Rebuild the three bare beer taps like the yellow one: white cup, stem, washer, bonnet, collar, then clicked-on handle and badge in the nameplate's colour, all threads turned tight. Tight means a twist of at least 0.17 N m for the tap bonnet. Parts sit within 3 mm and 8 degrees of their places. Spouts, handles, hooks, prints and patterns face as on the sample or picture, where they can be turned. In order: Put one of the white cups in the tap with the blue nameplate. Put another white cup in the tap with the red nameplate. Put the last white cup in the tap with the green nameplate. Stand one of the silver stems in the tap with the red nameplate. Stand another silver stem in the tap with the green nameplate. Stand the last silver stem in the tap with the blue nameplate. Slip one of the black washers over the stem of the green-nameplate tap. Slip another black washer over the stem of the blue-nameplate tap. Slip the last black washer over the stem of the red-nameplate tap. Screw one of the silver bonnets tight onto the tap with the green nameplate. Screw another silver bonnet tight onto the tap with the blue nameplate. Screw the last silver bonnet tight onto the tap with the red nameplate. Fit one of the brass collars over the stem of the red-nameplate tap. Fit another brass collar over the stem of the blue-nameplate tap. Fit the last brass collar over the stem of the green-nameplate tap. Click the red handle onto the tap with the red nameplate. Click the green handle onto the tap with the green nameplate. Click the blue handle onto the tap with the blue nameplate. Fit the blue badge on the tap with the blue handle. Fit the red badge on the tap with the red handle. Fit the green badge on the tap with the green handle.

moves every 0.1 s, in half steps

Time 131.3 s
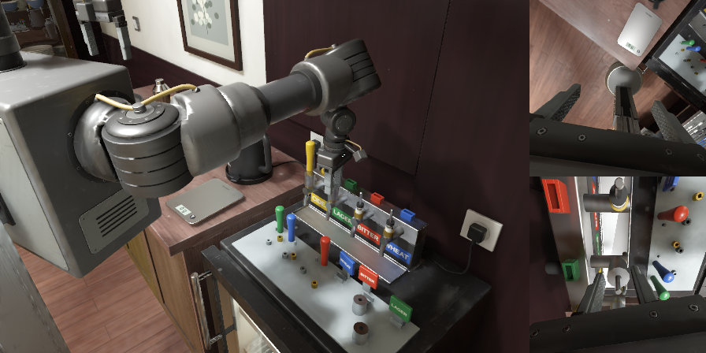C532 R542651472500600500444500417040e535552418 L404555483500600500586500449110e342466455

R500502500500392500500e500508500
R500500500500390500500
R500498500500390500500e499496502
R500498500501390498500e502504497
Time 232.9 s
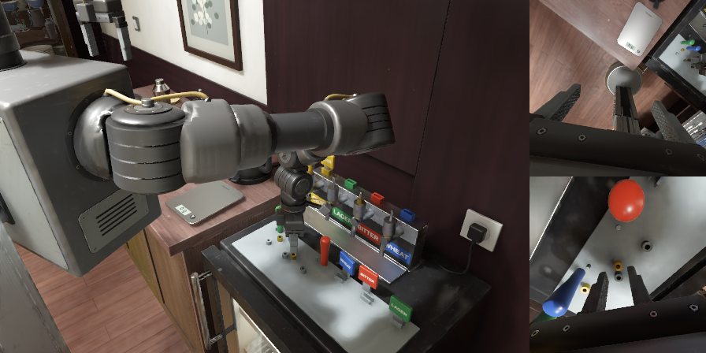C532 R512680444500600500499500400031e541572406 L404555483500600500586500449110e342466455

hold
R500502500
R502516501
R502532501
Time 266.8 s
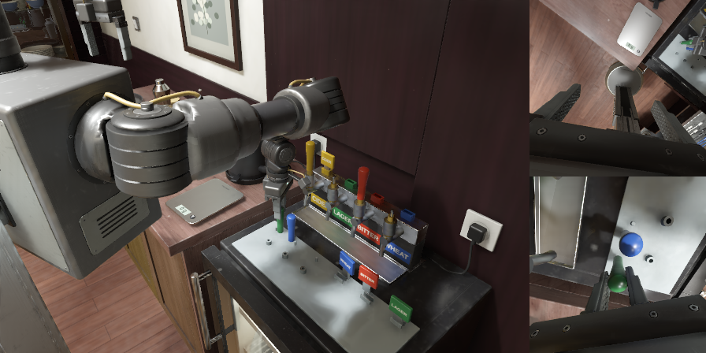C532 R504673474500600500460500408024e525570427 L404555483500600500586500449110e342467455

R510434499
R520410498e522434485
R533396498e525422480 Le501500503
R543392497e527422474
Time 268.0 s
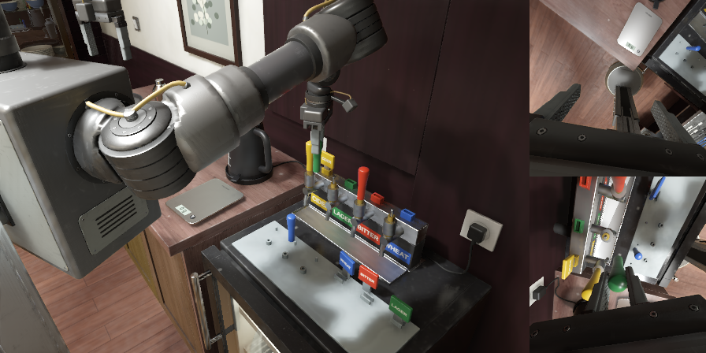C532 R532619472500600500460500408024e534531413 L404555483500600500586500449110e342466455

R569506496
R545518498
R521516500
hold
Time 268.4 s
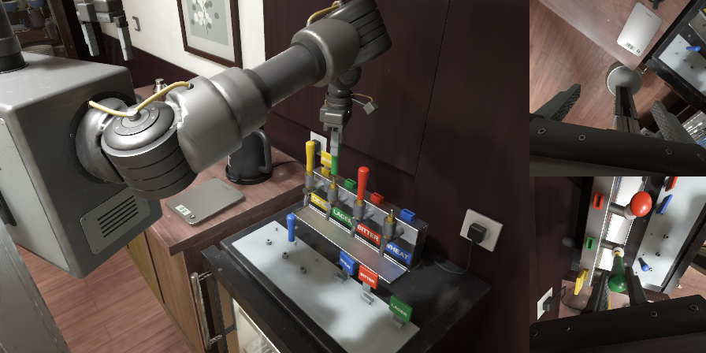C532 R543621471500600500460500408024e535534413 L404555483500600500586500449110e342466455

R498500499
hold
hold
R500504500
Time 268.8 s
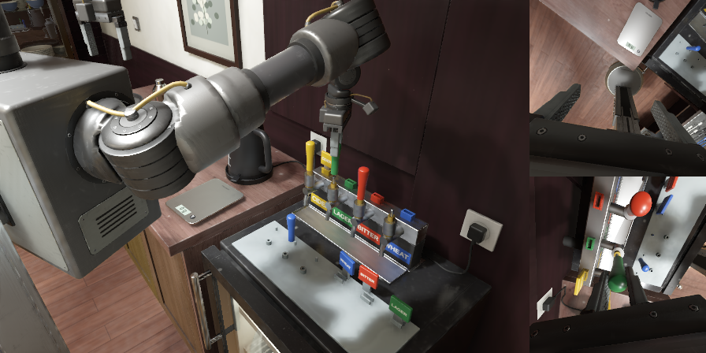C532 R543621471500600500460500408024e535534413 L404555483500600500586500449110e342466455

R500508500
R499510502
R497510501
R498510499
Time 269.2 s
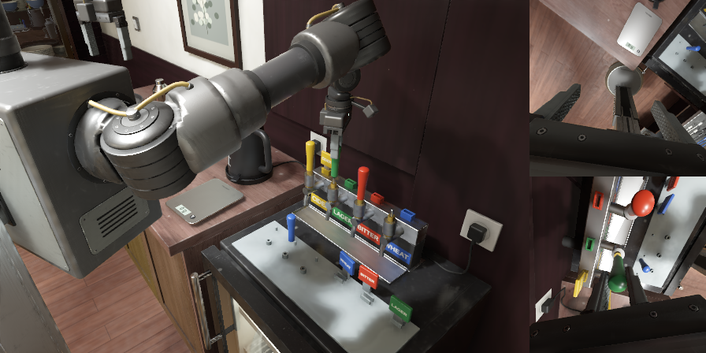C532 R543623471500600500460500408024e535535413 L404555483500600500586500449110e342466455

R498510499
R500512500
R500512500
R500512500
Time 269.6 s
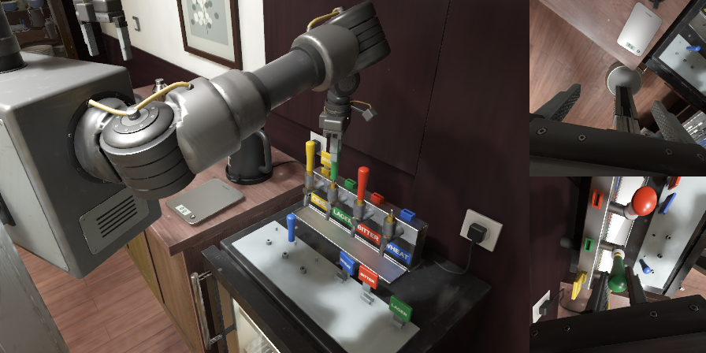C532 R543626471500600500460500408024e535537413 L404555483500600500586500449110e342466455

R500510500
R500510500
R500510500
R498512499
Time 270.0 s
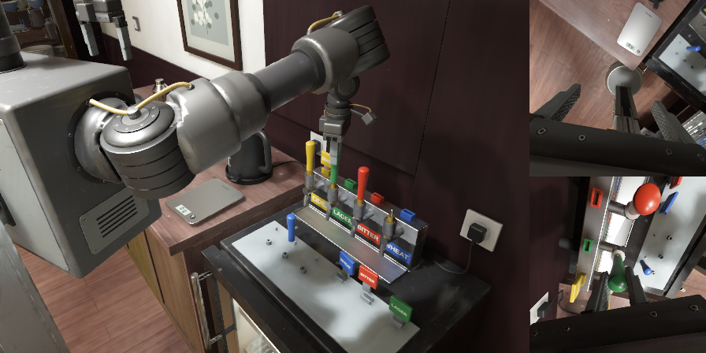C532 R543628471500600500460500408024e536538414 L404555483500600500586500449110e342466455

R500512500
R500508500
hold
hold
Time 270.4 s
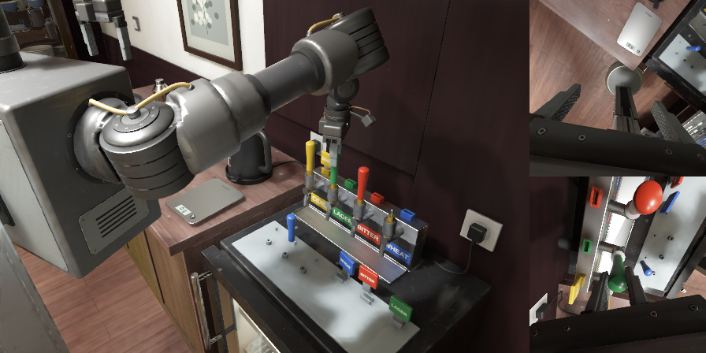C532 R543629471500600500460500408024e536539414 L404555483500600500586500449110e342466455

hold
R501510498
R501518498
R500522500
R500528500
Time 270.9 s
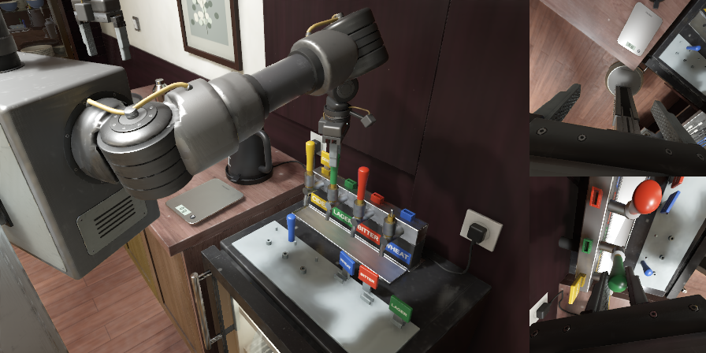C532 R542629471501600501460501408024e536539414 L403555482500600500586500449110e342466455

R503532499
R503536499
R503538499
hold
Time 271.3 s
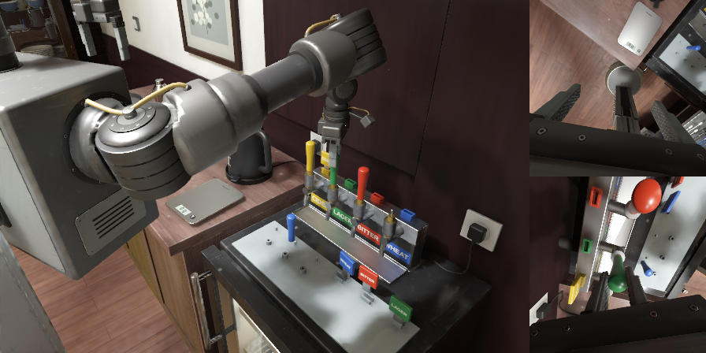C532 R542630471501600501460501408024e536540414 L403555482500600500586500449110e342466455

hold
R503526499
R503516499
R504508500
R503500499
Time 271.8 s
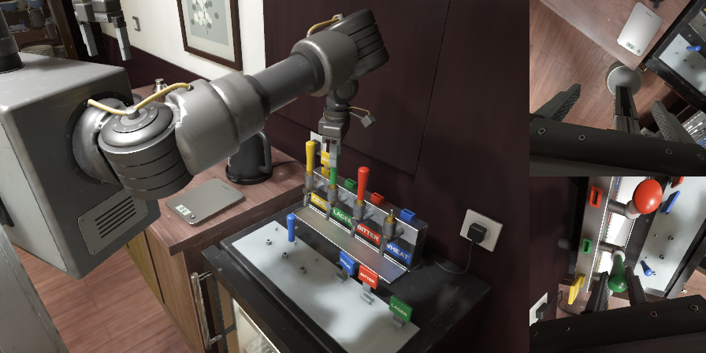C532 R543630471500600500460500408024e536539414 L404555483500600500586500449110e342466455

R501496498
R500494500
R498492499
hold
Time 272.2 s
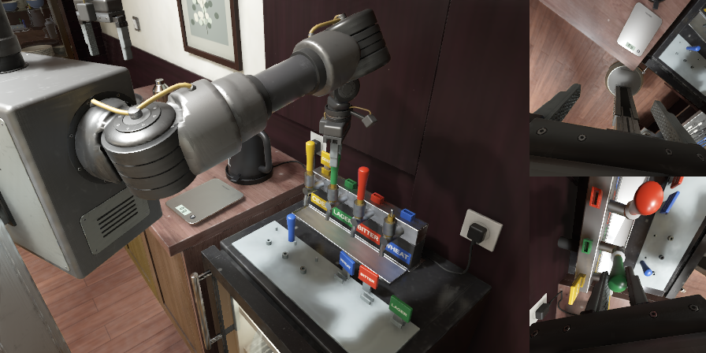C532 R543629471500600500460500408024e536539414 L404555483500600500586500449110e342466455

hold
R498498499
hold
hold
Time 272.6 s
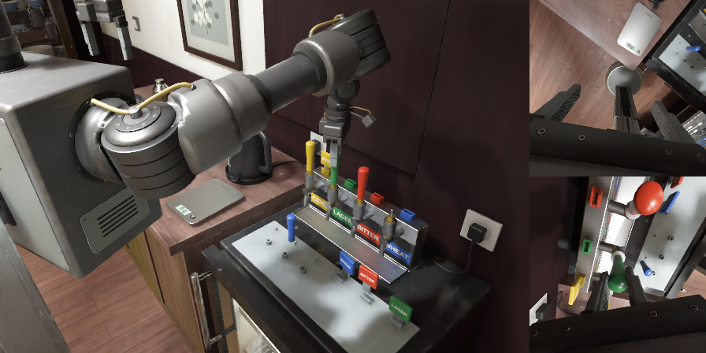C532 R543629471500600500460500408024e536539414 L404555483500600500586500449110e342466455

hold
R500500500
hold
hold
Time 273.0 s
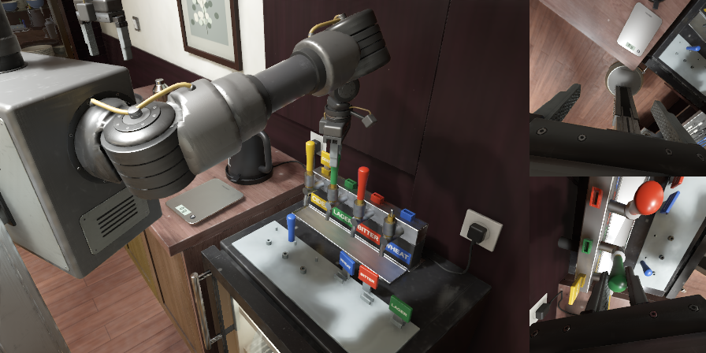C532 R543630471500600500460500408024e536539414 L404555483500600500586500449110e342466455

hold
R498500499500500500516
hold
hold
hold
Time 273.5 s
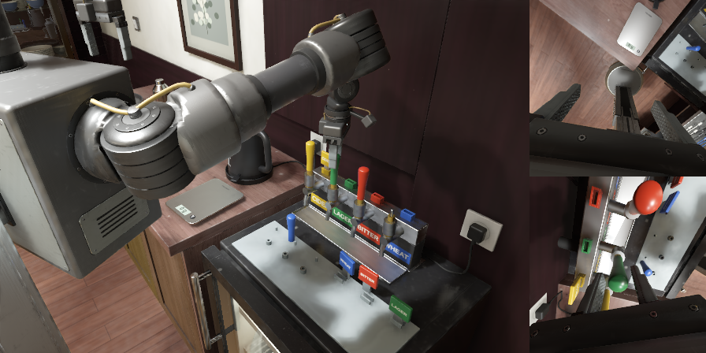C532 R543630471500600500460500408040e536539414 L404555483500600500586500449110e342466455

hold
R500484500
R500462500
R494442499
